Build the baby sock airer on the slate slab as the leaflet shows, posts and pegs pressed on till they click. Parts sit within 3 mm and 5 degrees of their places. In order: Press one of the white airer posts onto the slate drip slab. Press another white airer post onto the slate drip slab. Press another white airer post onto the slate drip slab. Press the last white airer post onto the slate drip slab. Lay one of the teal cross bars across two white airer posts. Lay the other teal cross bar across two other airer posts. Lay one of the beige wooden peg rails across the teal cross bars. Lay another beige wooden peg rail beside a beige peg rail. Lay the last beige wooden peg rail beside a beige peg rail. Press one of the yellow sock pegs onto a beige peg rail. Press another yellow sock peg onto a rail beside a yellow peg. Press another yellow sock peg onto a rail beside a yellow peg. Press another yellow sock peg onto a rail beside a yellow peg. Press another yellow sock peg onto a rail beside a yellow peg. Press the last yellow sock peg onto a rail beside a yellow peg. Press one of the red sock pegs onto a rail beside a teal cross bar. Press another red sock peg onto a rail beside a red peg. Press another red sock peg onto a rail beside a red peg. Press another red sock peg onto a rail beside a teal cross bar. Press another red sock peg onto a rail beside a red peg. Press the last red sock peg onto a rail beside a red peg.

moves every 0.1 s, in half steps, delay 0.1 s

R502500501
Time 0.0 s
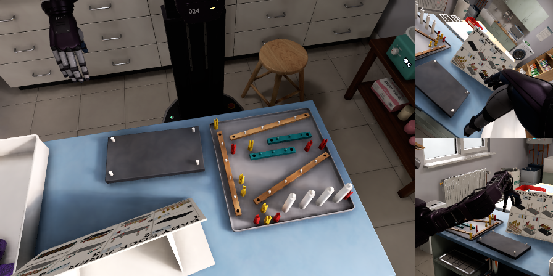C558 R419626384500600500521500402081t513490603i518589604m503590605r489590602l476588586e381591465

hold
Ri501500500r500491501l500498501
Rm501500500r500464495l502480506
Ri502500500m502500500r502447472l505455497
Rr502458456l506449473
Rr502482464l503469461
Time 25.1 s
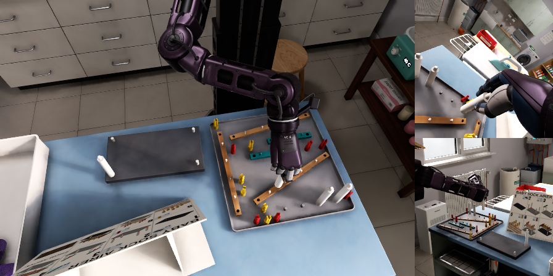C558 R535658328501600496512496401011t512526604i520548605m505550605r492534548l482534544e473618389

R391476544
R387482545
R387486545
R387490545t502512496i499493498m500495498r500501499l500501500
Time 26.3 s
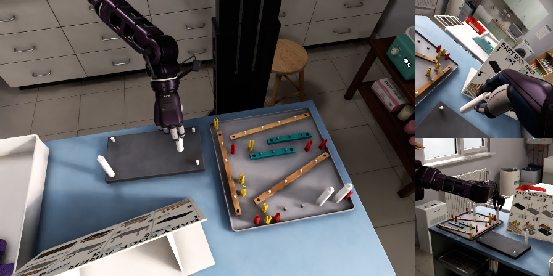C558 R470654353501600497513497401011t513526604i520548606m505550605r492536547l482535543e427596430

R395508541
R405510537
R418512531
R441512523
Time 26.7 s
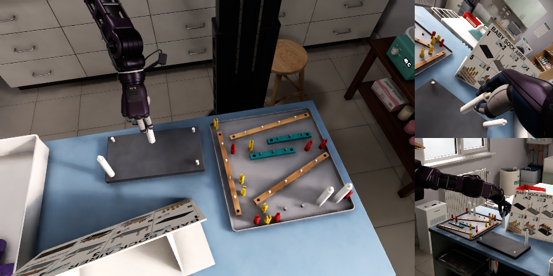C558 R451656360501600497513497401011t513526604i520548606m505550605r492536547l482535543e423586441

R461512516
R477510508
hold
R500502500
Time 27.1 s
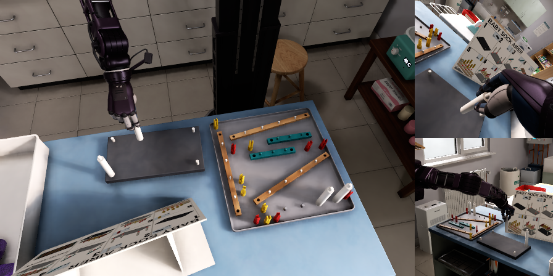C558 R445658362501600497513497401011t513526604i520548606m505550605r492536547l482535543e423584443

hold
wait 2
Rt503512497i498492497
R504500500
hold
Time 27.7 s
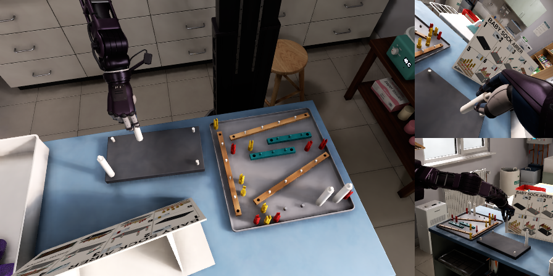C558 R445658362501600497512497401011t513525604i520548606m505550605r492536547l482535543e423584443

hold
hold
R504504502
R504516502e500520500
R502534501e500538500
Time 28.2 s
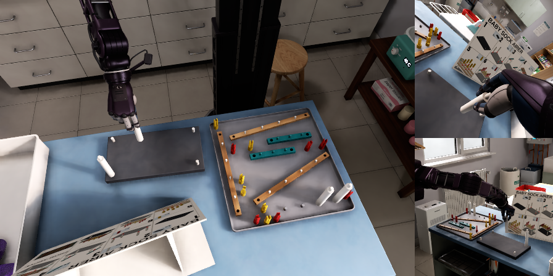C558 R445658362501600497512497401011t514525604i520548606m505550605r492536547l482535543e423585443

R503548499e500552500
R502548501e500550500
R504542502e500544500
R504524502e499528502
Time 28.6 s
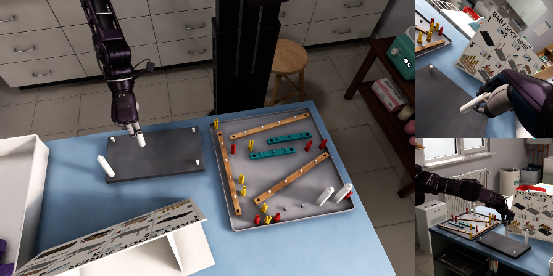C558 R445667362501600497512497401011t514525604i520548606m505549605r492536547l482535543e423595443

hold
hold
R502500501
hold
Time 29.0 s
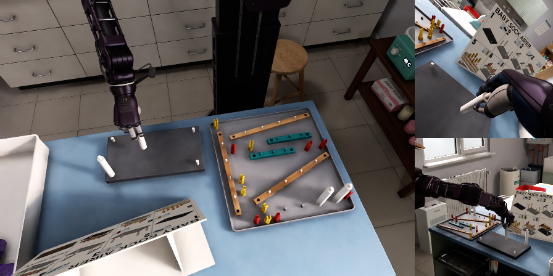C558 R445669362501600497512497401011t514525604i520548606m505549605r492536547l482535543e423596443

hold
R492492503
R479484509
R456484519
R433490527
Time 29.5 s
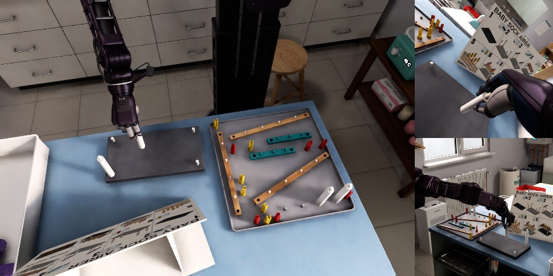C558 R442667363501600497512497401011t514525604i520548606m505549605r492536547l482535543e423594446

R413498534
R406506535t501513496m500496499
R413514534
R429518527
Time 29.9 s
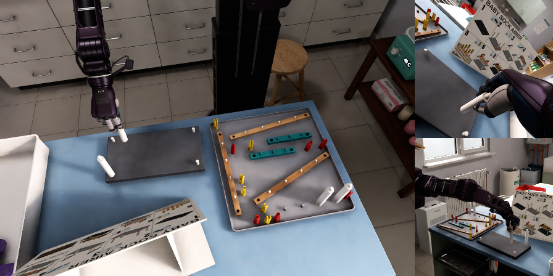C558 R426668369501600497512497401011t513525604i520548606m506550605r492536547l482535543e423590451

R454518518
R475518509
R492512503501500503500
hold
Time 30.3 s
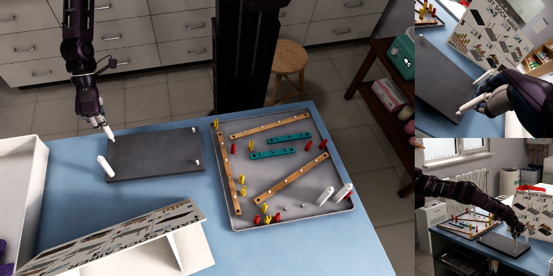C558 R417671372501600497512497401011t513526604i520548606m506550605r492536547l482535543e423593452

R504500502
hold
hold
R504500502499498497500
